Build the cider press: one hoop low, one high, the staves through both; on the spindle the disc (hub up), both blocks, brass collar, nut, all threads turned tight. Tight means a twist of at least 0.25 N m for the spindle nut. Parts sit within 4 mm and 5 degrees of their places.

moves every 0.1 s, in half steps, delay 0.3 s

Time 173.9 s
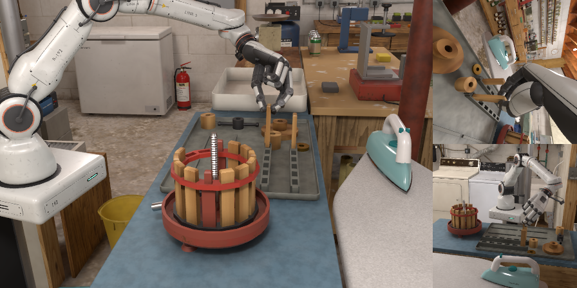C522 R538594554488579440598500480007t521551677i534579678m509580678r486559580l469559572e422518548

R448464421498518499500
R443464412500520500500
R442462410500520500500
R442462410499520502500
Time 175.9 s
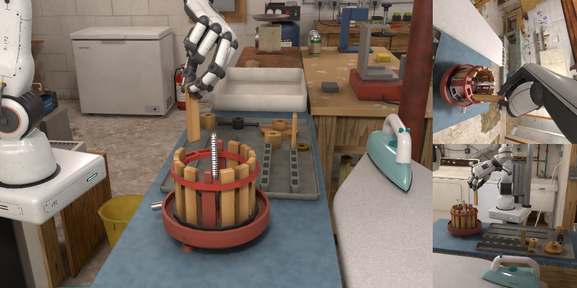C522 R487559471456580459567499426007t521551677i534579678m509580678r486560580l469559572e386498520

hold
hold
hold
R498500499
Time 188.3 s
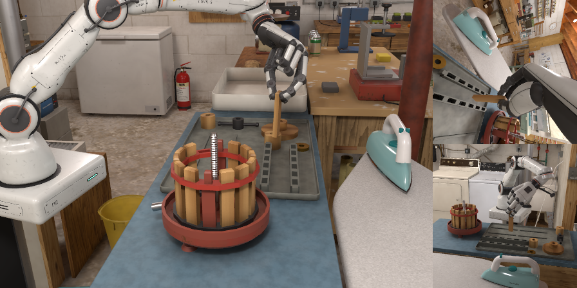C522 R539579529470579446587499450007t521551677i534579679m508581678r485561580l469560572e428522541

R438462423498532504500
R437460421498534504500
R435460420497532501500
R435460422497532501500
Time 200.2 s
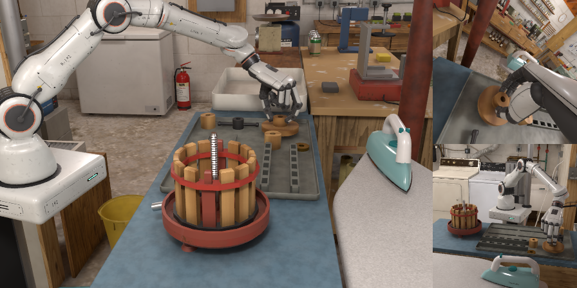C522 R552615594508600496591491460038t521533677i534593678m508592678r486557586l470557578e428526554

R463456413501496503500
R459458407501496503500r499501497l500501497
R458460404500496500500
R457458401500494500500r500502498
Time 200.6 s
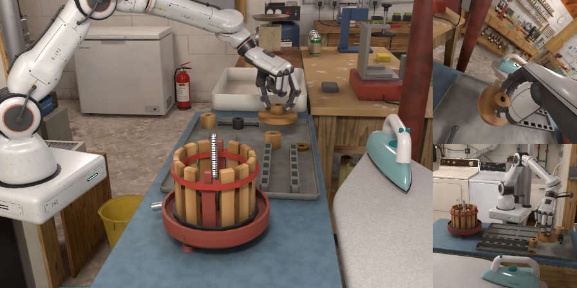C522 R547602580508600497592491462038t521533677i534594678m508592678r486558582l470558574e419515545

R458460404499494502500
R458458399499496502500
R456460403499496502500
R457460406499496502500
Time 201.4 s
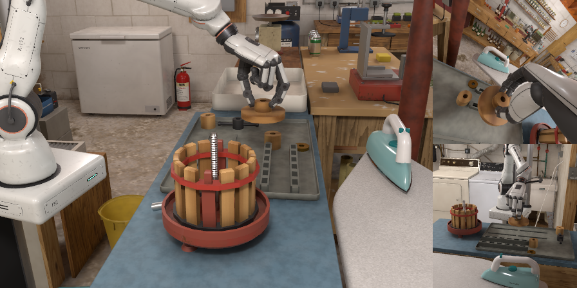C522 R530586538509600498595491470038t521533677i534594678m508592678r486560580l469559572e393499525

R458460404500496500500
R458460404499496502500
R456460403499496502500
R457460401497494501500
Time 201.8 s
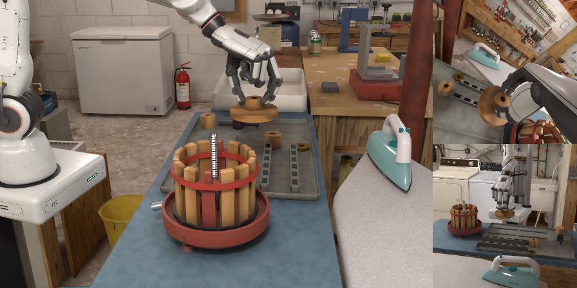C522 R522578517509600499596491473038t521533677i534594678m508592678r486560580l469559572e381497521

R458460404497494501500
R460460405499496502500
R460460405499496502500
R457460401499496502500
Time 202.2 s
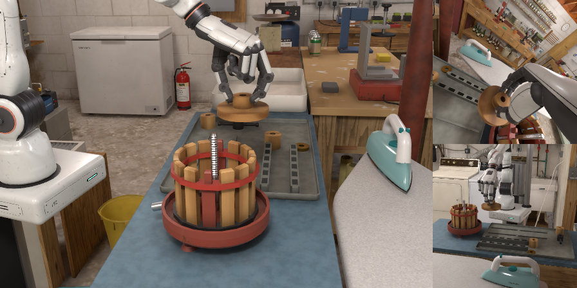C522 R515571498509600499597491477038t521533677i534594678m508592678r486560580l469559572e375496520

R456460403500496500500
R459462407500496500500
R461466407497496501500
R465476414497496501500
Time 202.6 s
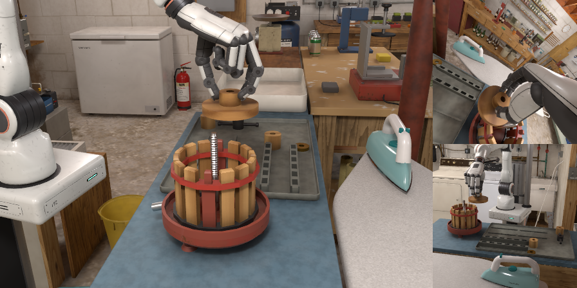C522 R505561474509600500598491481038t521533677i534594678m508592678r486560580l469559572e372496520

R473502439499496502500
R484528464
R492536483
R497530497
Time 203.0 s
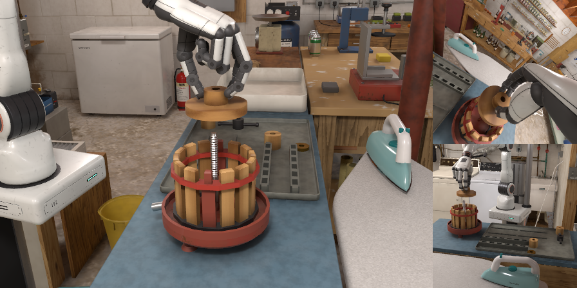C522 R499557456509600500598491484038t521533677i534594678m508592678r486560580l469559572e375496517

R497516501
R497504501
hold
hold
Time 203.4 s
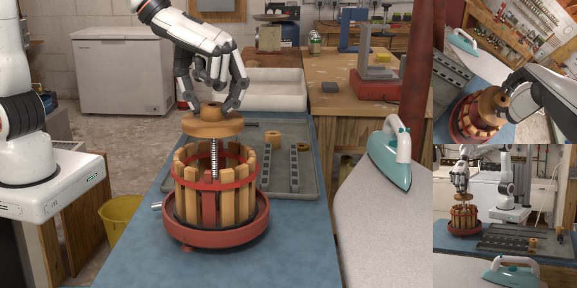C522 R498564454508600500598492484038t521533677i534594678m508592678r486560580l469559572e376496516

hold
hold
hold
R499498502
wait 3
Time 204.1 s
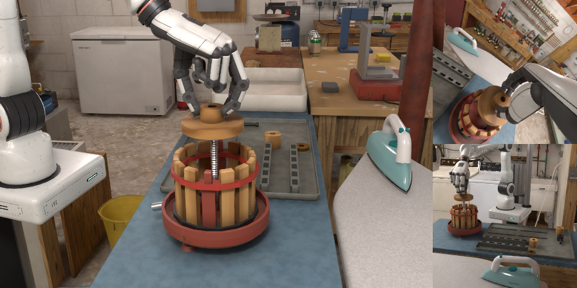C522 R498564454508600499598492484038t521533677i534594678m508592678r486560580l469559572e376496516

R499506502
R500512504501500498500
R501518503
R500518500
R497512501
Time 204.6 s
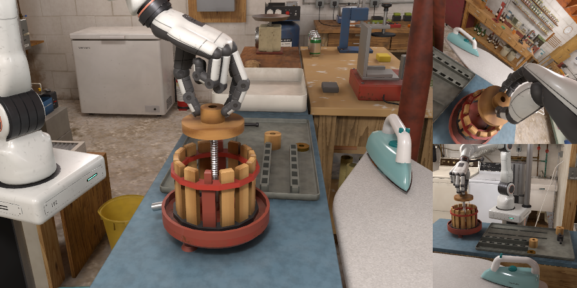C522 R498564455508600499598492484038t521533677i534594678m508592678r486560580l469559572e376496516

hold
Rt500520496r499501499
hold
hold
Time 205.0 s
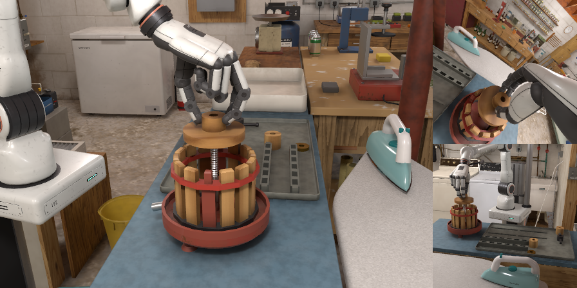C522 R498568455509600500598491484038t521533677i534594678m508592678r486560580l469559572e376496516

R500520500
R500546500
R499566502
R497572501
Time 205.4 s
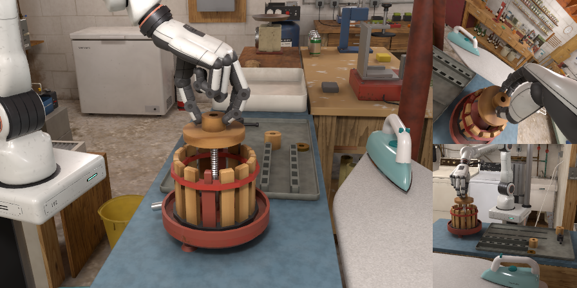C522 R498568455509600500598491484038t521533677i534594678m508593678r485561579l469559572e376496516

R500576500
R500576500
R498562499
R497548501
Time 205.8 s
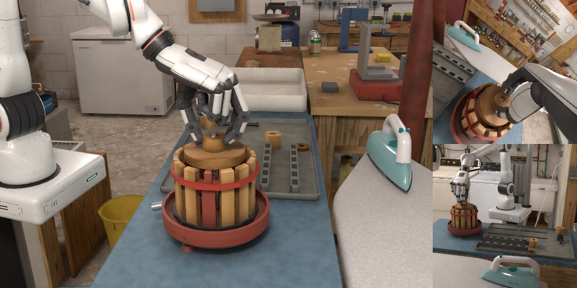C522 R498581455509600500598492484038t520533677i533593678m508593678r485561579l469559572e378497515

R499534502
R499524502
R498510499
hold
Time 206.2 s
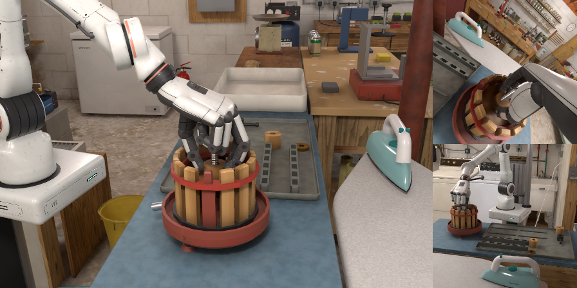C522 R498597455509600500598492484038t520533677i533593678m508592678r485561579l469559572e382497512

hold
R499498502498500499500
hold
hold
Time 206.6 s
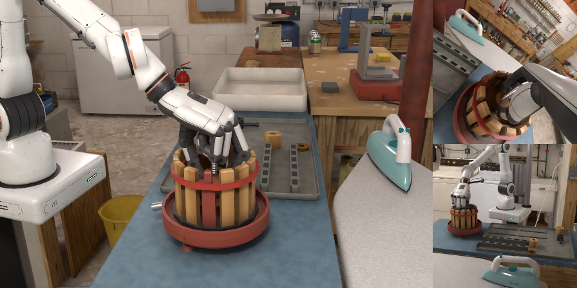C522 R498599455509600500598491484038t520533677i533593678m508592678r485561579l469559572e382497511

Rt502515497i499494498m501493497
Rt500505499i500498499m500498499
Rt500499500i500501500m500501500l500500501
Rt500499500i500501500m499501500l500500501
Rt500499500i500502500m500502500l501500500
R498498499t500498500i500503500m500502500l501500500
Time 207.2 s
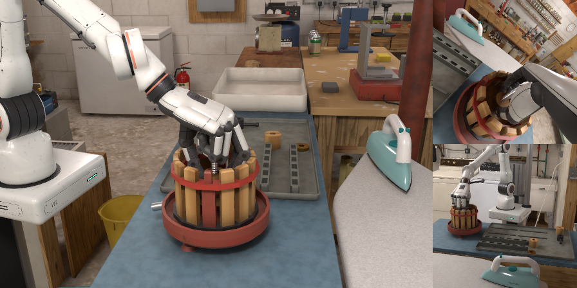C522 R498599455509600499598491484040t520532677i534594678m509593678r485561579l469559572e382497512

Rt500494500i500509500m500510500r500498506l501498505
Rt501497500m500510500r500498505l500499505
Rt501500500m501511500r501498509l501497508
Rm501511501l501499504
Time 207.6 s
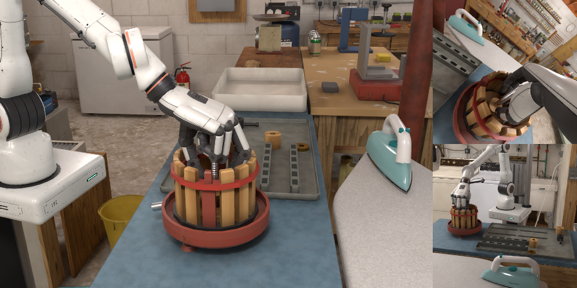C522 R498599455509600499598491484045t520530677i534597678m508595678r485561579l469559573e382497512

Rm501511501r500499507
Rm500512501r500500503l501500502
R503494499m500512501r500500503l501499504
R503474499m500513502l500500502
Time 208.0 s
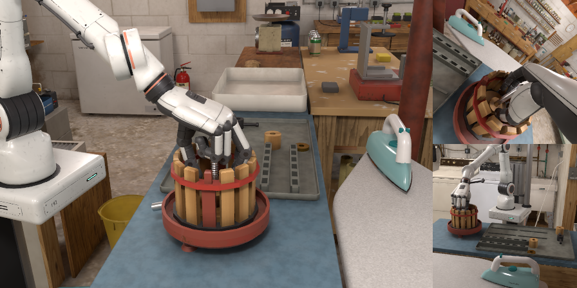C522 R498599455509600499598491484052t521528677i534604678m509599677r486558589l469556581e382497512

R503448499l500500502
R503432499m500509502
R500424500
R498430504m500496500
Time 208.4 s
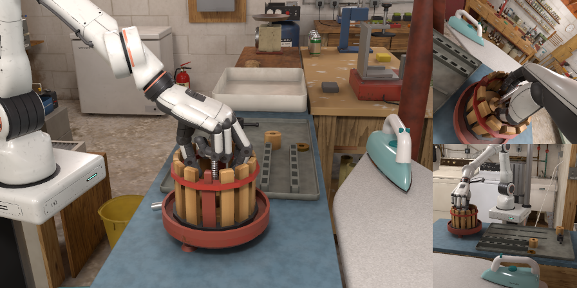C522 R498595455510600499598490484055t521529677i534604678m509606678r486558593l469556584e380497513

R501444512t500496499i500504500m500496499
R513468530t500495499i500505500m500498499
R522494554t500496500
R531510576
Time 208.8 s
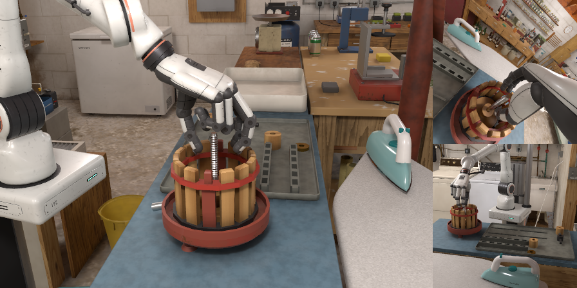C522 R498582455509600499598491484058t521529677i534604678m509612679r486558593l469556585e378497515

R535516591
R539516602
R538514599
R538516599
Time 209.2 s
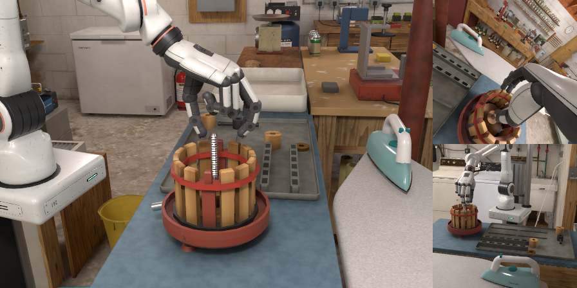C522 R504580469509600499598491484064t521524677i534609678m509610678r486558593l469556585e376496518

R539516597
R538516599
R538516599
R538516599
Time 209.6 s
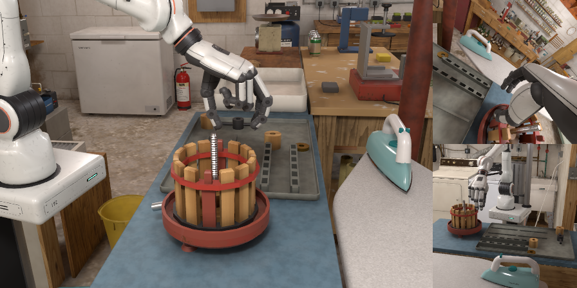C522 R512584491508600498598491484064t521524677i534609678m509610678r486558593l469556585e377496519

R539514597
R537516596
R539516597
R538516599
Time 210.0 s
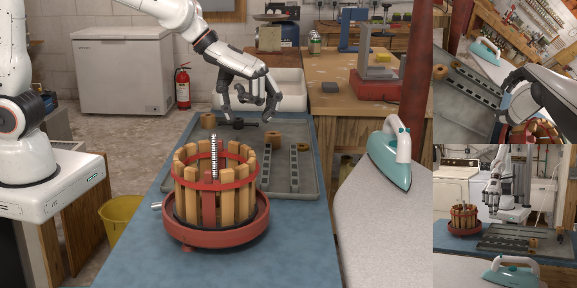C522 R521587513508600498598491484064t521524677i534609678m509610678r486558593l469556585e384497520

R537516596
R538516599
R539516597
R538518594
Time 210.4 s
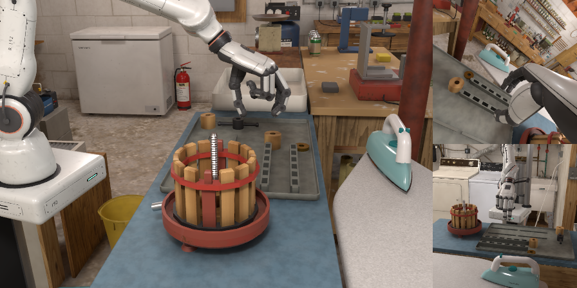C522 R529591534508600498598491484064t521524677i534609678m509610678r486558593l469556585e394499524

R534526588
R527540570501498498500
R522554554
R512564532
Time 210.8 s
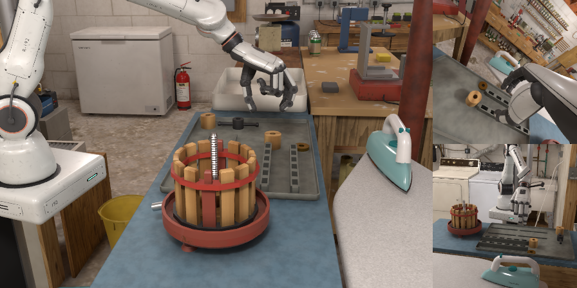C522 R538596556508600498598492484064t521524677i534609678m509610678r486558593l469556585e405504531

R504562515
R498550504
R498530499
R497512497
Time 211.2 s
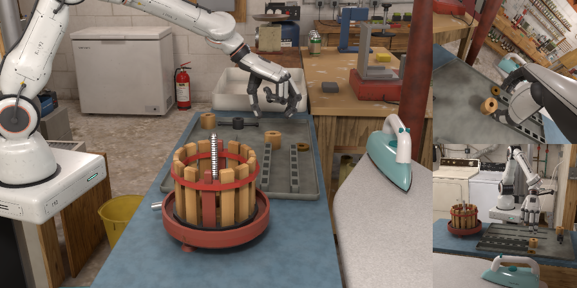C522 R542606566508600498599492485064t521524677i534609678m509610678r486558593l469556585e412508535

hold
hold
hold
hold
